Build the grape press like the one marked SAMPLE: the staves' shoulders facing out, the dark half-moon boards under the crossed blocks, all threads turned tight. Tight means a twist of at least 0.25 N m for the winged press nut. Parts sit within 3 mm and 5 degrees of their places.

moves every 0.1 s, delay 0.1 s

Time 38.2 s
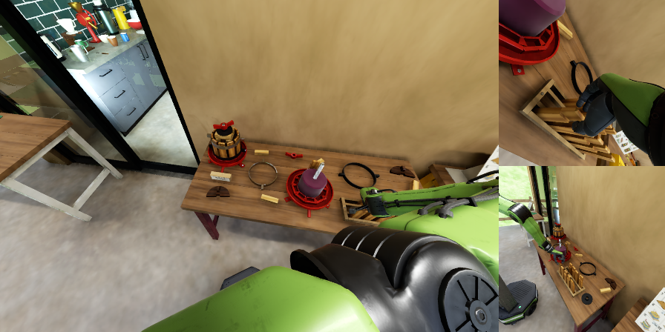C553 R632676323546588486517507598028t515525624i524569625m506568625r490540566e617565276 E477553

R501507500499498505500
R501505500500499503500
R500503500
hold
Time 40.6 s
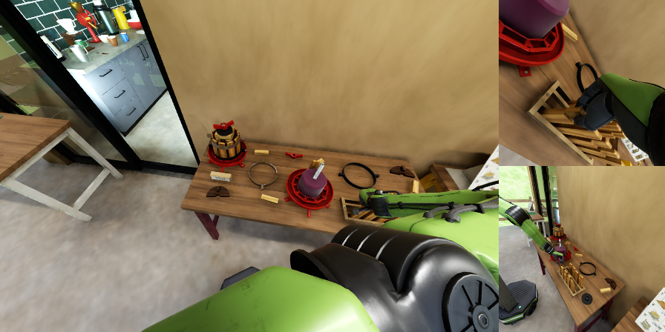C553 R632679323541590486514508599005t515536624i524557625m507557625r490540559e618568272 E477553

R500487500r500501498e500488498
R500481499e500482498
R499480499e500481499
R499486499t501512496r500501499e500487499
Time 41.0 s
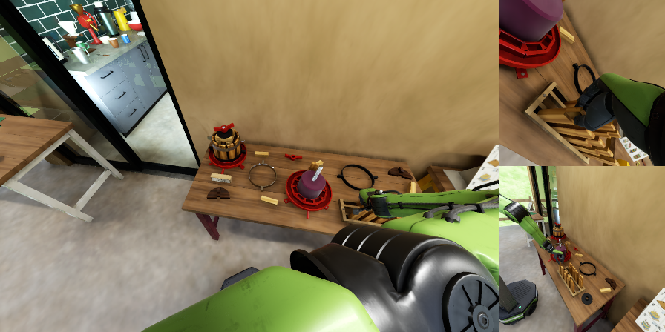C553 R632679323541590486514508599005t515536624i524557625m507557625r490541557e618568272 E477553

Re500495500
hold
Rr500501499
hold
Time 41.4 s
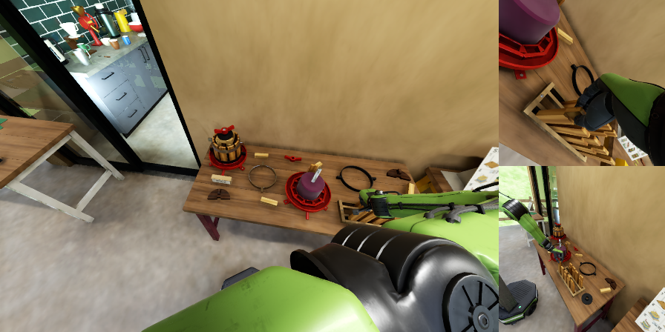C553 R632679323541590486514508599005t515536624i524557625m507557625r490542556e618568271 E477553

hold
R494497505500497498500
R487494511499493497500
R480490517499490496500
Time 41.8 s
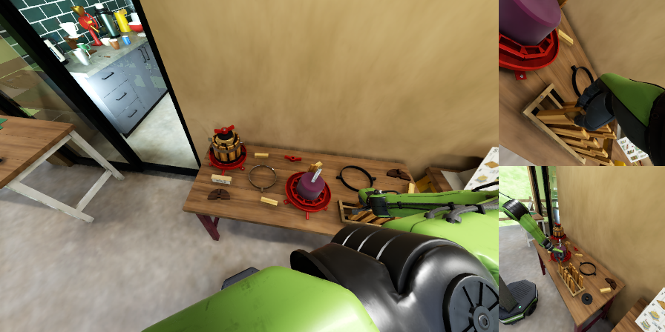C553 R629678326544589488510508599005t515536624i524557625m507557625r490543556e618568272 E477553

R476487520499488495500
R471485522499486494500
R468483522499484494500
R464482521499484494500
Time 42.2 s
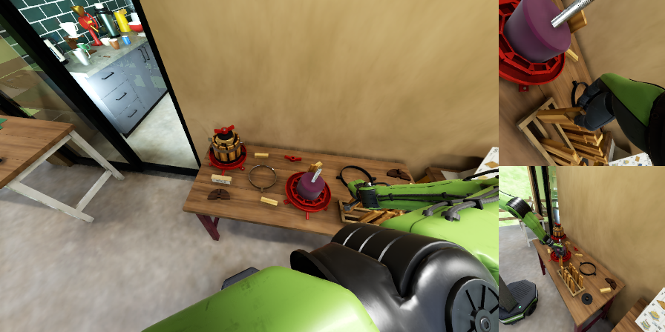C553 R619672334552585496491510599005t515536624i524557625m507557625r490543556e617565278 E477553

R460482519500484496500
R456485514500485499500
R455488509499486502500
R458490504499488505500
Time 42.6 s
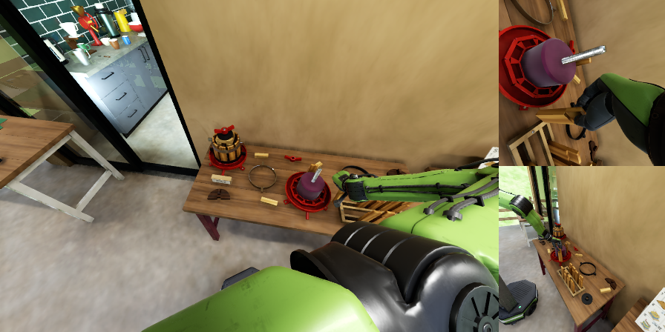C553 R602665341554584507471511595005t515536624i524557625m507557625r490543556e615563282 E477553

R462493501499490506500
R470495499499493505500
R478497498499495504500
R488498499500497502500
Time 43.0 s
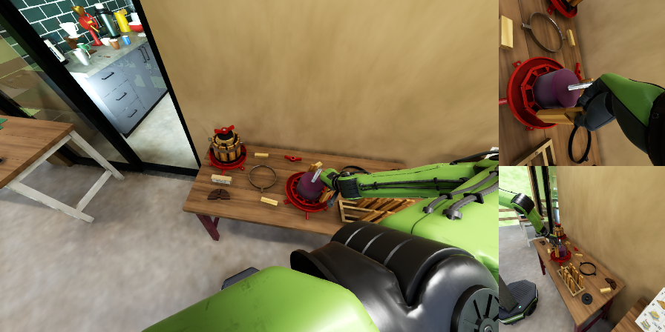C553 R589663341547587511460510591005t515536624i524557625m507557625r490543556e614561285 E477553

hold
Rt502512496
hold
R500500499
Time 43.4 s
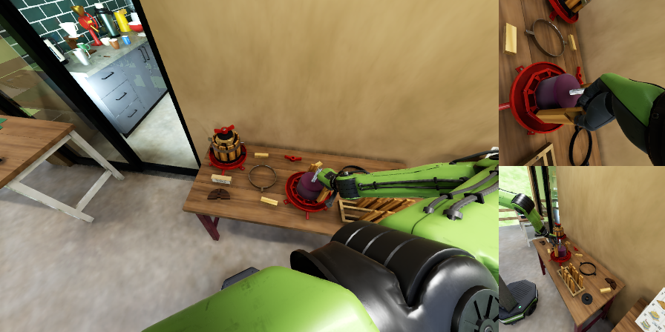C553 R588663341547588512459509591005t516536624i524557625m507557625r490543556e615562283 E477553

R499503500e500502500
R499507500e500505501
R500508500e500507501
R500504500e500504500
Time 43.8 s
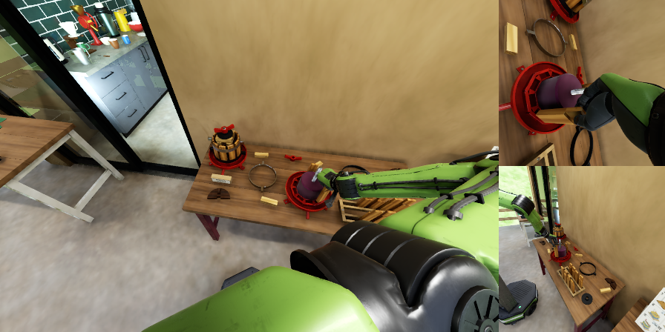C553 R588663341546588512459509590005t516536624i524557625m507557625r490543556e615562283 E477553

hold
hold
hold
R501502501500499501500
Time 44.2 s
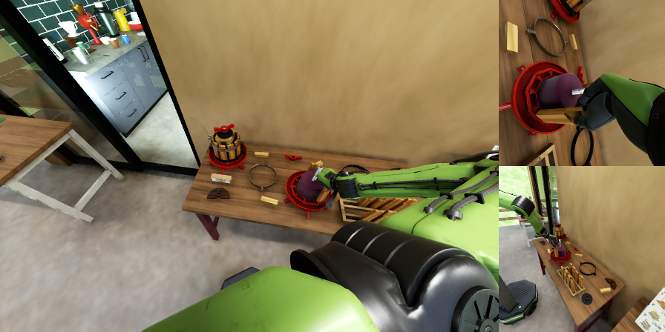C553 R588663341546588512458509590005t516536624i524557625m507557625r490543556e615562283 E477553

R502504503500499502500
R503504503500499503500
R502504503500499503500
R502504503500498503500
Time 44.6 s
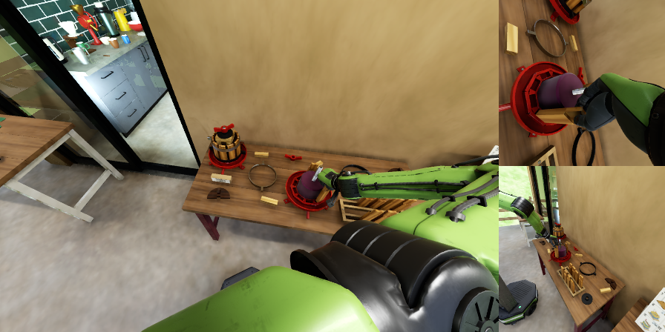C553 R588665342543589513457508590005t516536624i524557625m507557625r490543556e616564281 E477553

R502503503
R501502501501499501500
hold
hold
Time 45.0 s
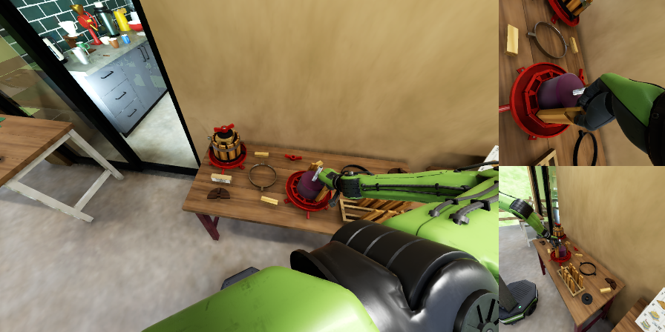C553 R589666343541590514455507589005t516536624i524557625m507557625r490543556e616566279 E477553

hold
hold
R500503500e500502501
R500507500e500506501
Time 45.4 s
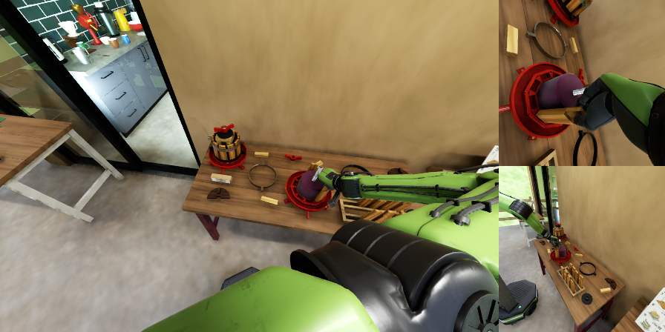C553 R589666343541590514455507589005t516536624i524557625m507557625r490543556e616566278 E477553

R500509500e500508501
R500506500e500505501
hold
R499499500500500500500
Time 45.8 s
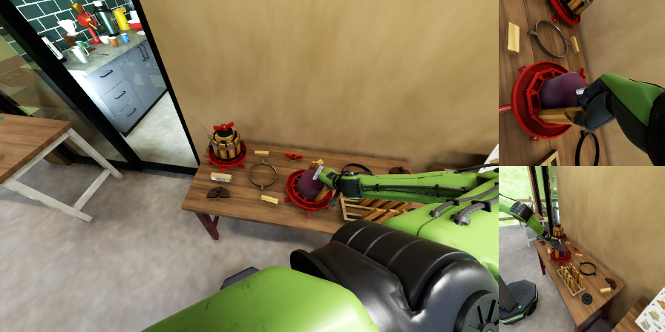C553 R589666343541590514455507589005t516536624i524557625m507557625r490543556e616566279 E477553

hold
hold
R500501500
R500504500e500504500
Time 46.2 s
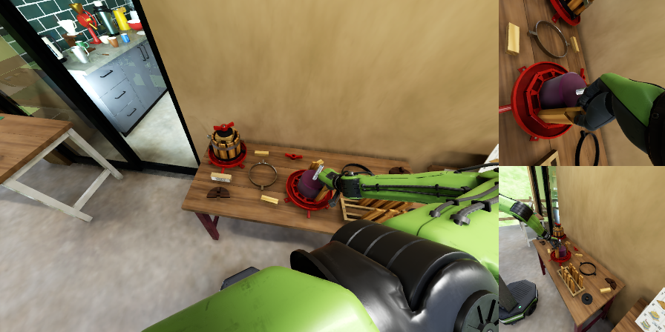C553 R589666343541590514455507589005t516536624i524557625m507557625r490543556e616566279 E477553

R500509500e500508501
R499511500e500510502
R499507500
hold
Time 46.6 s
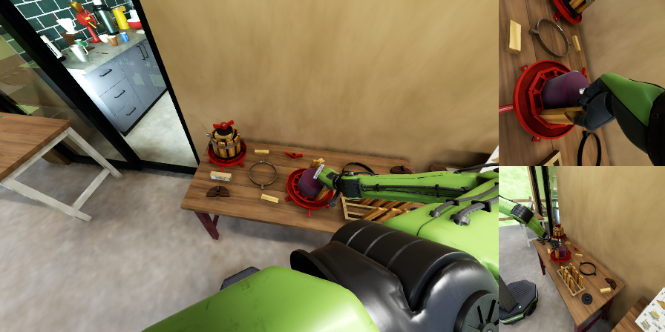C553 R589665343541590514455506589005t515536624i524557625m507556625r490543556e616566279 E477553

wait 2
Rt502510497i499496499m499496498
Rt501504499i500499499m500498499
Rt500499500i500501500m500501500
Rt500498500i500502500m500502500
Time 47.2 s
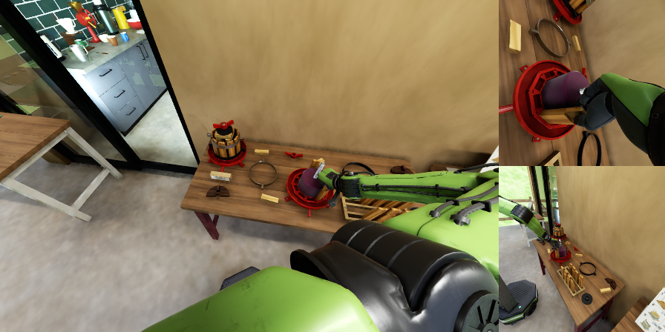C553 R589666343541590514455506589006t515536624i524557625m507557625r490543556e616566279 E477553

Rt500497500i500503500m500503500
Rt500496500i500504500m500504500
Rt500492500i500508500m500508500r500498504
Rt500494500m500507500r500499505
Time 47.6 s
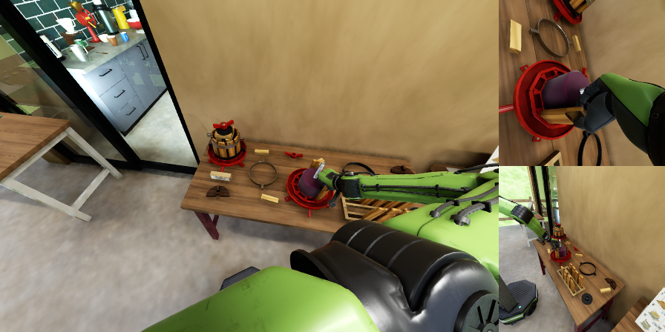C553 R589666343541590514455507589016t515530625i524562625m507562625r490542556e616566279 E477553

Rr500500506
Rr500499506
Rr500499505
Rm499501500
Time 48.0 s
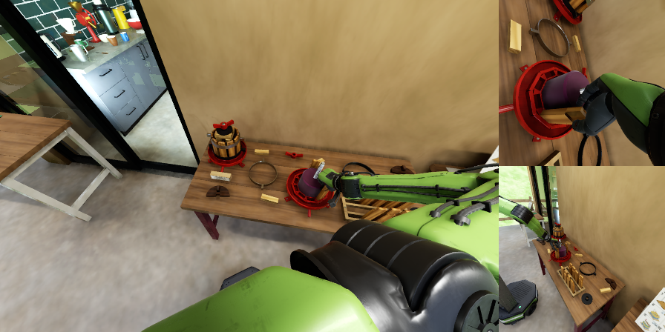C553 R589666343541590514455507589025t515527624i524567625m507567625r490541564e616566279 E477553

hold
Rr500500501
hold
R500499500
R500495500e500494501
R500488500e500488500
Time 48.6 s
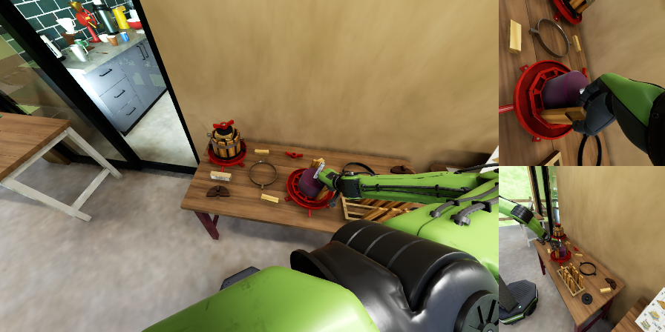C553 R589666343541590514455507589025t515527624i524567625m506567625r490541566e616566279 E477553

R500481500e500482499
R500480499e500481499
R500486499e500486499
Re500494500
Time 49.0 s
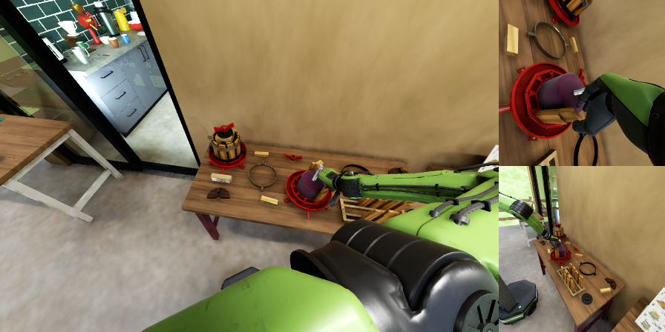C553 R589666343541590514455507589025t515527624i524567625m506567625r490541566e616566279 E477553

hold
hold
hold
R499499500
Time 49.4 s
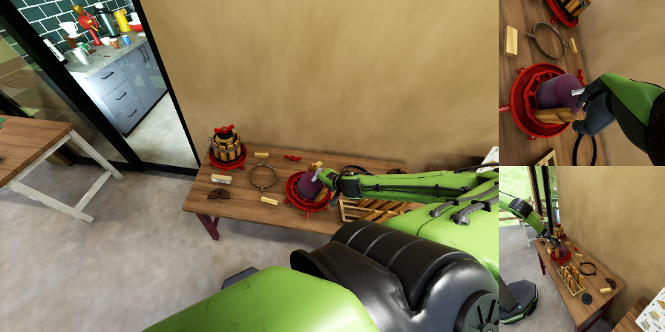C553 R589666343541590514455507589025t515527624i524567625m506567625r490541566e616566279 E477553

R502499500500501499500
R508498502501504498500
R516498503501507496500
R524498505502509495500
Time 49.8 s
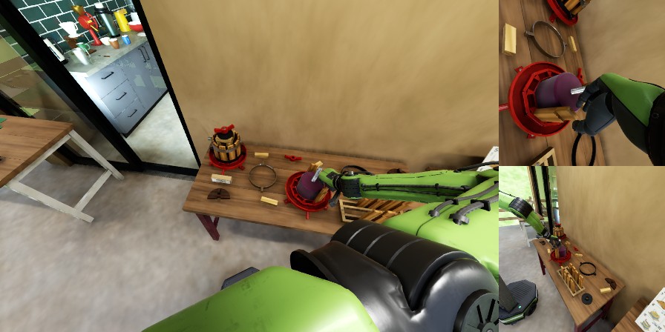C553 R591665343543589513459507591025t515527624i524567625m506567625r490541566e616565280 E477553

R533501503502511495500
R540505498502514495500
R545508492501515496500
R547510487501516497500
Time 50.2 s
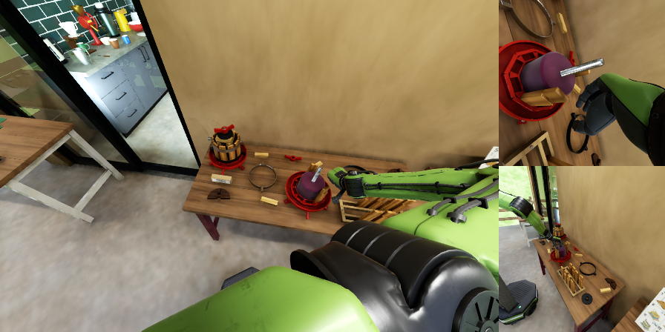C553 R606666343551586507475507597025t515527624i524567625m506567625r490541566e616565279 E477553

R546511483501517498500
R545512478501517499500
R543511475500516500500
R542510473501516500500
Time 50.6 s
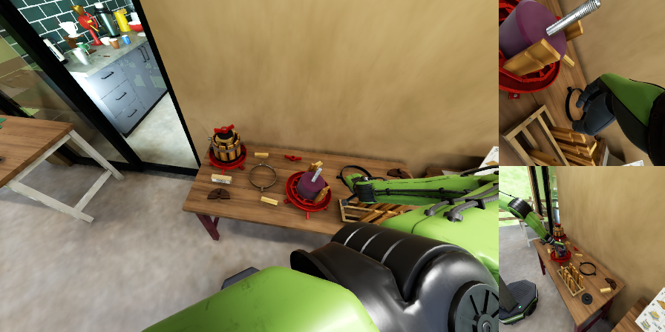C553 R625671335553585495499506600025t515527624i524567625m506567625r490541566e617565277 E477553

R540509473501515499500
R536508473501514499500
R530506475501511500500
R521504480501509501500
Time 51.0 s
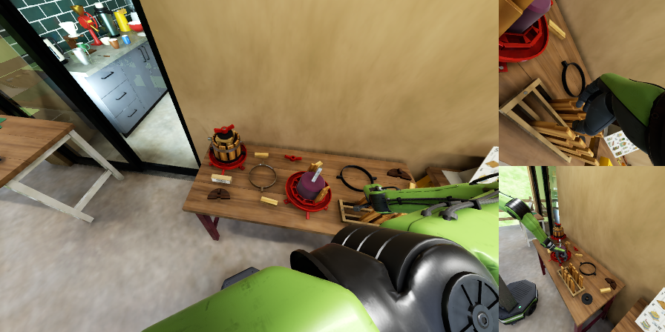C553 R640675324551585486519505598025t515527624i524567625m506567625r490541566e618567273 E477553

R513503486500506500500
R506501493500503500500
hold
hold
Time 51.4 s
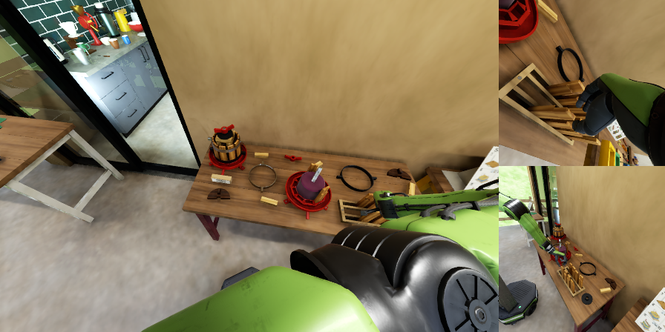C553 R645676319549585483526504596025t515527624i524567625m506567625r490541566e618566273 E477553

hold
R500502500499499502500
R500505500499498505500
R501506500499498507500
